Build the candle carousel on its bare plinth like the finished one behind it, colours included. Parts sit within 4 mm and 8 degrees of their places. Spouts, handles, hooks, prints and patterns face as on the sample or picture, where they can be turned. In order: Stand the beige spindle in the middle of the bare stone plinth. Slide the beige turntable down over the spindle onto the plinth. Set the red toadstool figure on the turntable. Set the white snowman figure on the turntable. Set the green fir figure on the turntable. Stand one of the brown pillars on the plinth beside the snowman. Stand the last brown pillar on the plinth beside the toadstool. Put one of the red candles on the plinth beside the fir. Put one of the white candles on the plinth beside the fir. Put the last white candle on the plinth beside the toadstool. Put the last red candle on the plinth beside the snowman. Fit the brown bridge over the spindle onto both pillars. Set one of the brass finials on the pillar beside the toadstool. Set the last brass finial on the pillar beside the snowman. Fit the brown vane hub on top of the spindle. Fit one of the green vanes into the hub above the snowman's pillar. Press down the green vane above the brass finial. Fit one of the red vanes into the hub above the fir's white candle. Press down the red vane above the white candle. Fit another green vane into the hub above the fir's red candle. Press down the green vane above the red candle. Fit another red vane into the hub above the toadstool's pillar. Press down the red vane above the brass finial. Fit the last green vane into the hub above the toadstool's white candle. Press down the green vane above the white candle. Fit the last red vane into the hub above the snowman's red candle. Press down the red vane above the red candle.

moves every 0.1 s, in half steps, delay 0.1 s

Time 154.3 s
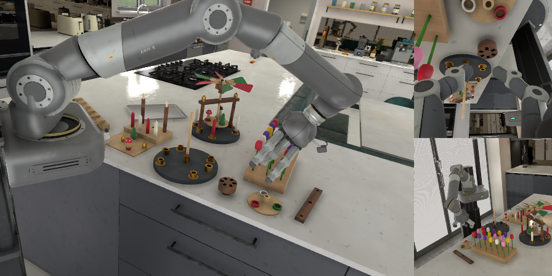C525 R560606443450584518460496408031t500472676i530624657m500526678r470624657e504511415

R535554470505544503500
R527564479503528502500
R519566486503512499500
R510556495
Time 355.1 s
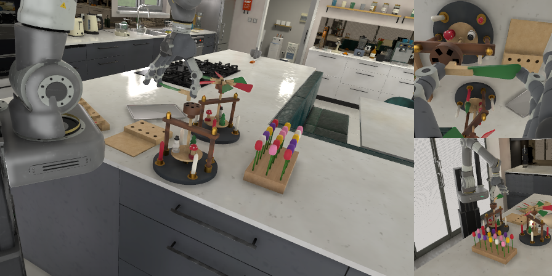C525 R483573491499600501412499547113t500429676i530600675m500565678r470598676e431461419

hold
R500498500500500500500
hold
R500500500
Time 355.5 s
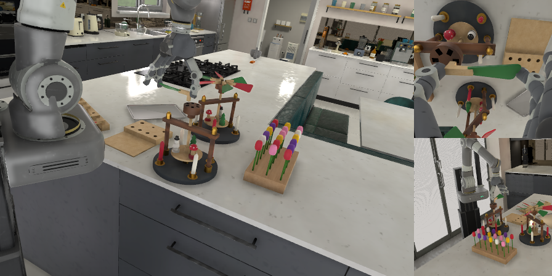C525 R483573491500600501412499548113t500429676i530600675m500565678r470598676e430461418

R498502499
R497506501498500499500
R496510502
R498512503
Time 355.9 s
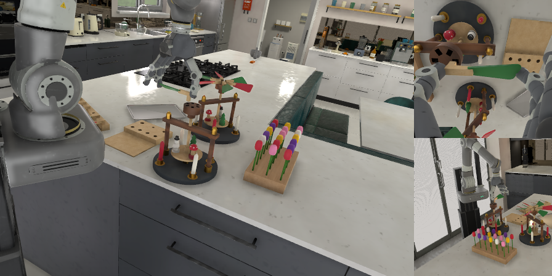C525 R483574491500600501412500548113t500429676i530600675m500565678r470598676e431461419

R499512502498500499500
R497512501496500495500
R494512501495500490500
R494512501495500492500
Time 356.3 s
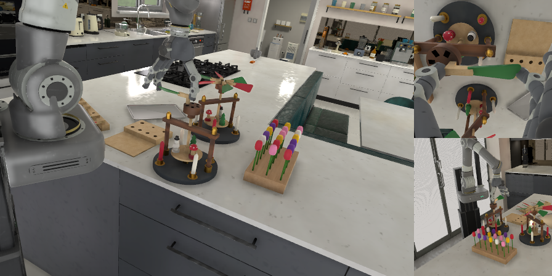C525 R482577491503600498412504548113t500429676i530600675m500565678r470598676e431461420

R497514501498500496500
R502516501
R502512501
R500508500500500500500
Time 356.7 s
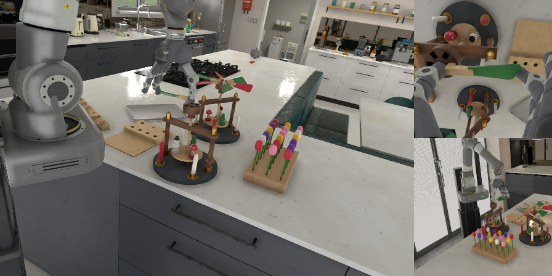C525 R482579492506600496412507548113t500429676i530600675m500565678r470598676e432461421

hold
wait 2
R501500498t500509501m500487500
Rt500501500m500500501
Rt500498500m500501500
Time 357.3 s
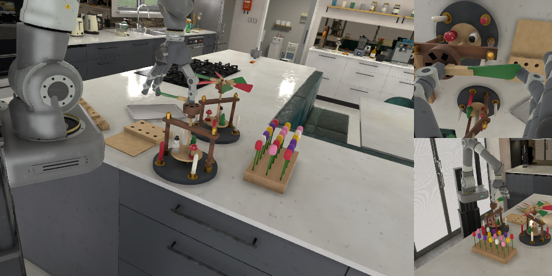C525 R482580492507600496412508548113t500429676i530600675m500565678r470598676e432462422

Rt500497500m500502500
Rt500496501m500502500
Rt500496501m500503500
Ri500505497m500505500r500505497
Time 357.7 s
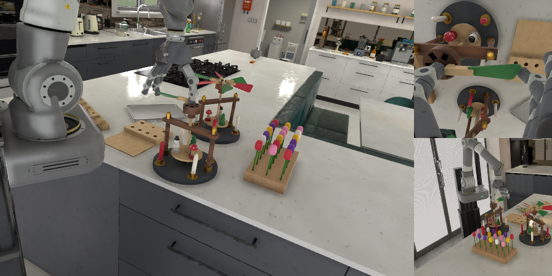C525 R482580491506600496412507548120t500425676i530600675m500568678r470598676e432462422

Rt500498500i500514491m500507500r500514491
Ri500519487m500506500r500516490
Ri500517488r500516489
Ri500512491r500514490
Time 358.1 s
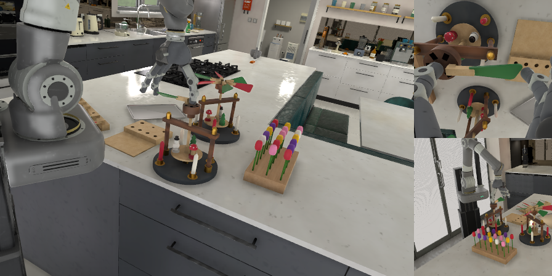C525 R482580491506600496412507548129t500423676i530611667m500575678r470609669e432462422

Ri500507494r500510492
R500498500t500499499
R499492502r500503497
R496486502i500504497
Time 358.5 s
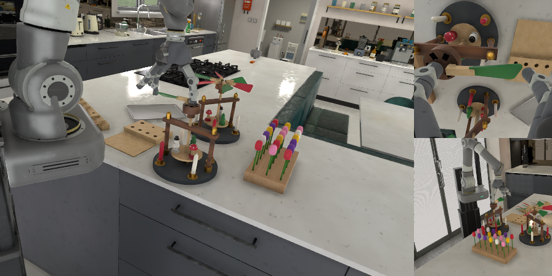C525 R482580491506600496412507548131t500422676i530622659m500576678r470623659e432461422

R496482502501500503500
R492478505503500507500i500503497
R489478507505500508500i500501499
R483482508504500509500
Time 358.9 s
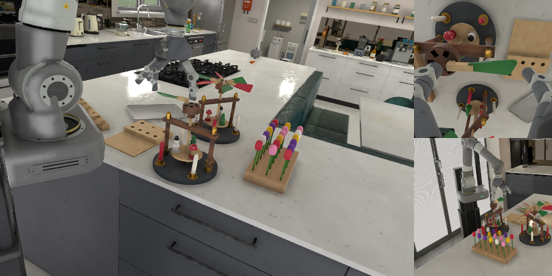C525 R481576492504600497412505548131t500421676i530625657m500576678r470624657e431461420

R479488510505498510500
R479494510505498508500
R483498508
R489500507
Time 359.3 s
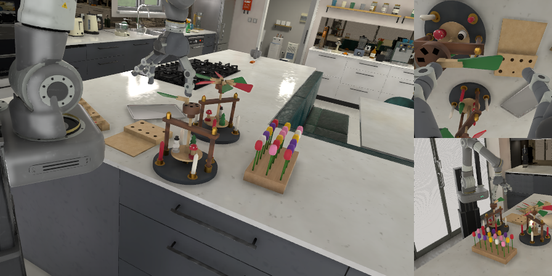C525 R476573495498600501412497547131t500421676i530625657m500576678r470624657e430461419

hold
hold
hold
hold
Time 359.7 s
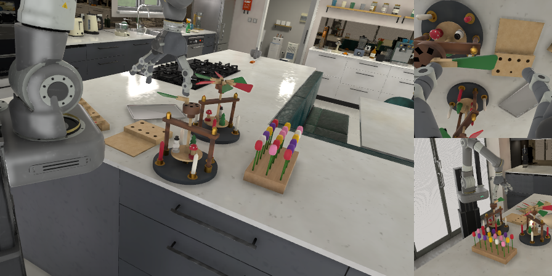C525 R475573495497600501412497547131t500421676i530625657m500576678r470624657e430461419

R496506500
R493510500
R493512500
R498512499
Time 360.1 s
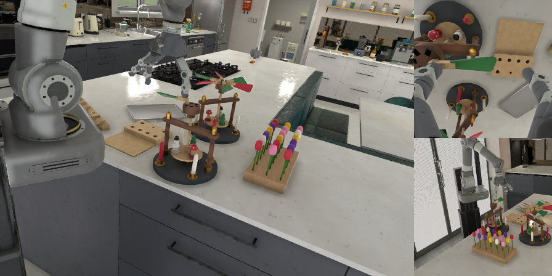C525 R474575495498600501412497547131t500421676i530625657m500576678r470624657e430461420

R503514499
R503518499502502501500
R501520498
R498520499
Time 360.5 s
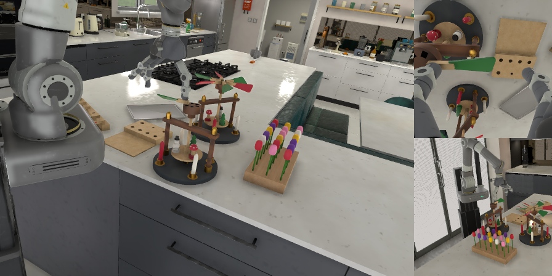C525 R474577495499600501412498548133t500420675i530625657m500576678r470624657e431461420

R498522499t500503502
R500524500
Rt500506503
Rt500508503
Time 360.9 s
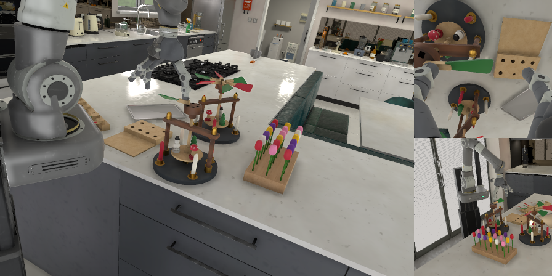C525 R474578496502600500412502548137t500416674i530625657m500576678r470624657e430461421

Rt500510503
Rt500511503
Rt500512503
R500516496t500512503
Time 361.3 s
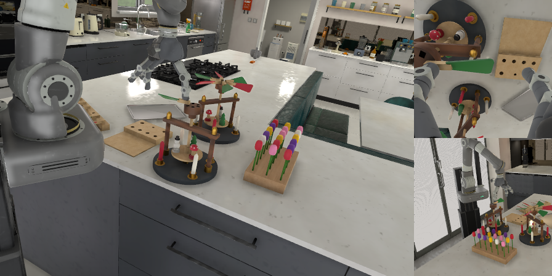C525 R474578496503600499412503548135t500417675i530625657m500576678r470624657e430461421

R503512495t500512503
R506508494t500511503
R506502494t500510502
R503494495
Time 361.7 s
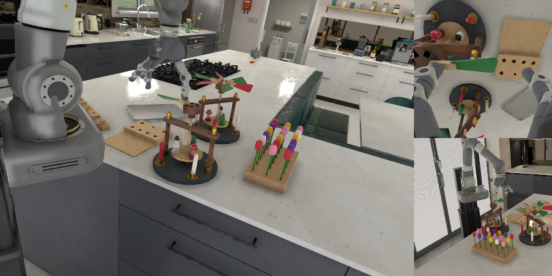C525 R475578495502600500412502548129t500424677i530625657m500576678r470624657e430461420

R501482498t500505501
R494466506503498507500t500502500
R483460513502492504500t500494499
R460474526501484503500t500493498
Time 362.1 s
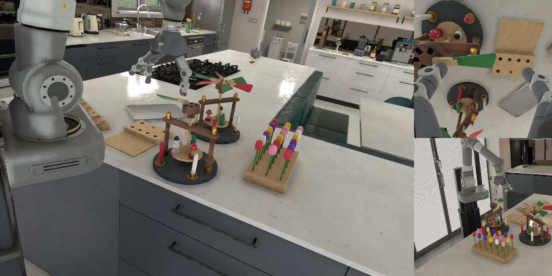C525 R473571496498600502411497545124t500428677i530625657m500576678r470624657e428461418

R437490543500478500500
R425504554499474497500t500496499
R418516559498472499500
R416522558500470500500
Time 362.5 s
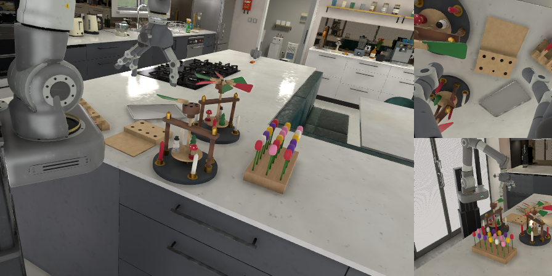C525 R460571505498600500405498530130t500423676i530625657m500576678r470624657e428461420

R416526558501470498500
R414528557501472498500
R417530556501472498500e501514550
R420532556500472500500
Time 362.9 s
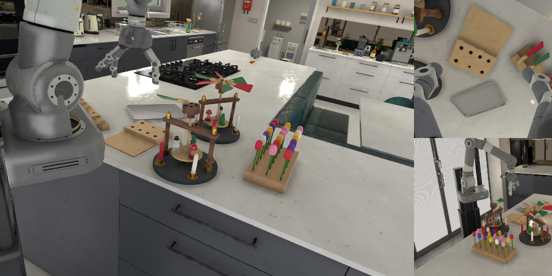C525 R439577520500600500400500505131t500422676i530625657m500576678r470624657e430464432

R420534556502472501500
R420536556503472499500
R420538556503474499500
R418538555503474499500
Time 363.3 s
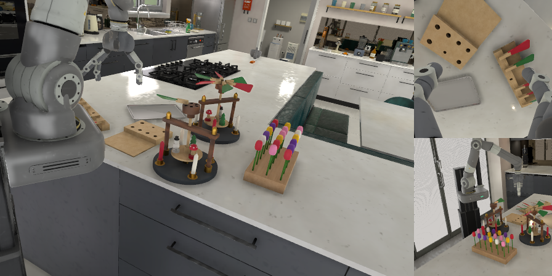C525 R423584531501600500401501486131t500422676i530625657m500576678r470624657e430468443

R421538554503474499500
R421540554503474499500
R421542554501474498500
R423544553501476498500
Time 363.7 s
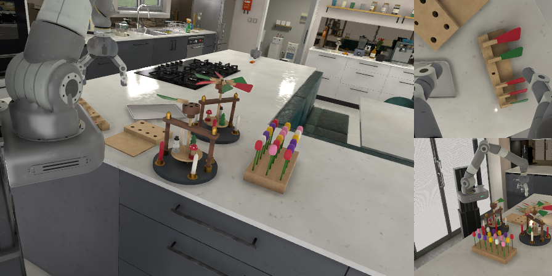C525 R405593543502600500406502466131t500422676i530625657m500576678r470624657e429475458

R423546553503476499500
R425548552503476499500
R426548550503478499500
R427552551502480501500
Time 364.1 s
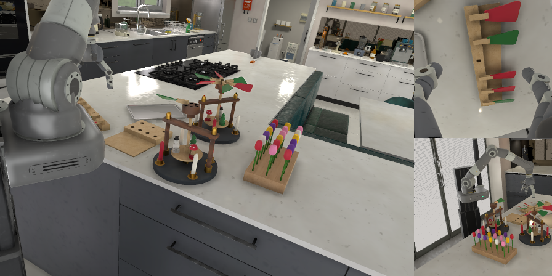C525 R385605556503600501415503448131t500422676i530625657m500576678r470624657e421490476

R428556549502482501500
R437558543504488500500
R448558538504492500500
R468546525
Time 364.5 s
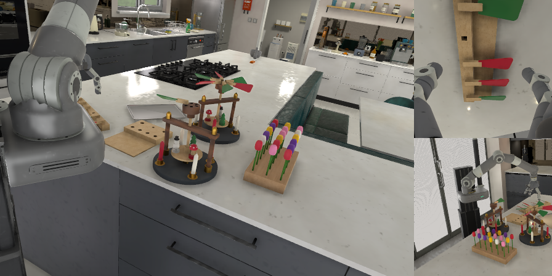C525 R372617565503600502420503440131t500422676i530625657m500576678r470624657e414502485

R485532512502498501500
R498514503
R501504498
hold
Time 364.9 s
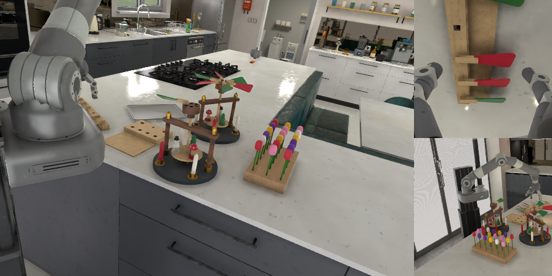C525 R369623568503600502421503439131t500422676i530625657m500576678r470624657e410509489

hold
R501514498
R499528497
R499540497
R498542499
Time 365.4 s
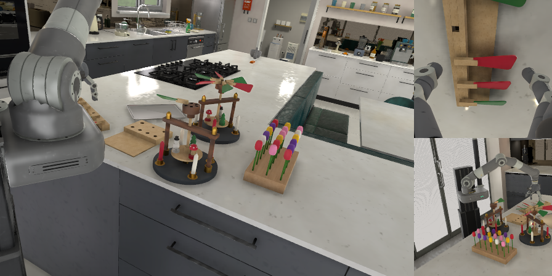C525 R369626567502600502421503439131t500422676i530625657m500576678r470624657e410510490

R498536499
R500524500
R503512499
hold
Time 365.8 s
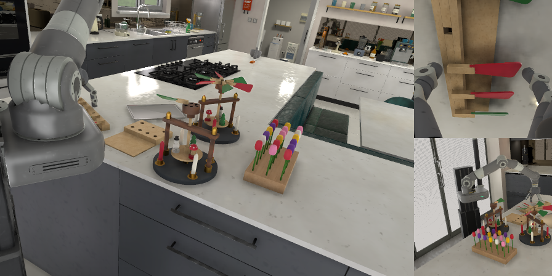C525 R368634567503600502421503439131t500422676i530625657m500576678r470624657e409514492

hold
Rt500506500m500497500
Rt500513500m500489500
Rm500489500
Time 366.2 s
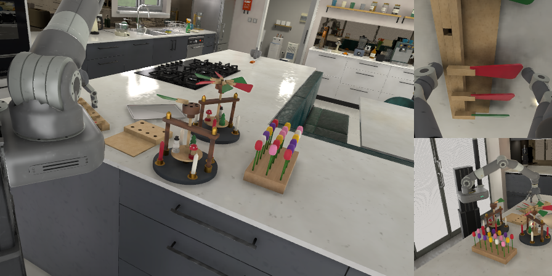C525 R369634567502600502421503439127t500424676i530625657m500574678r470624657e410514492

Rm500490500
Rt500497500m500499500
Rt500500501i500497503m500489501r500497503
Rt500508502i500493506m500480501r500493506
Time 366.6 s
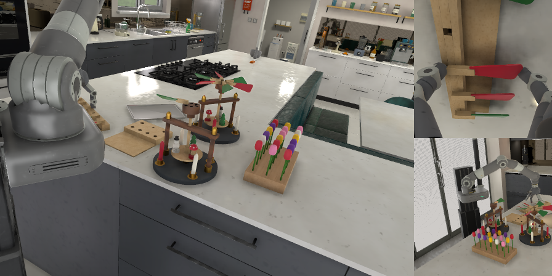C525 R369634567503600502421503439117t500429676i530625657m500569678r470624657e410514492

Rt500514502i500493506m500473501r500493506
Ri500492506r500492506
Rt500517500i500492506m500472499r500492506
Ri500492506r500492506
